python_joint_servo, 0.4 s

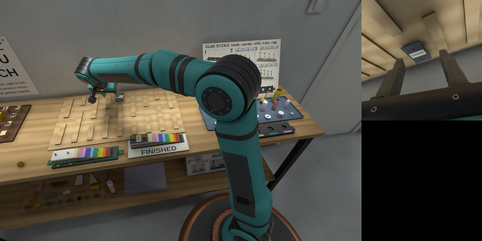R joints -41 16 93 -30 58 72, 730 453 858, 47 -16 -87, 30 95 -1, 54. Camera -89 344 1448, 67 -21 -71, -27 -96 2
arm.servo_j([-0.713, 0.286, 1.627, -0.527, 1.010, 1.254])
arm.gripper.move(0.054)

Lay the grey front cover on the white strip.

arm.servo_j([-0.617, 0.295, 1.677, -0.466, 0.801, 0.961])
